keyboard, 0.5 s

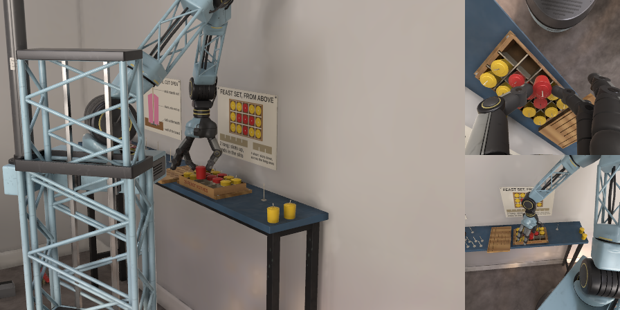R -115 513 2162, -3 100 0, -98 -2 19, 34, tips 0 -30 176, 30 94 177, 0 27 178, -30 95 176. Camera 609, 0 22 98, 100 0 0

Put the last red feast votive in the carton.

> d1 f30 s1 x15 thumb 0 -3 1 middle 0 5 2
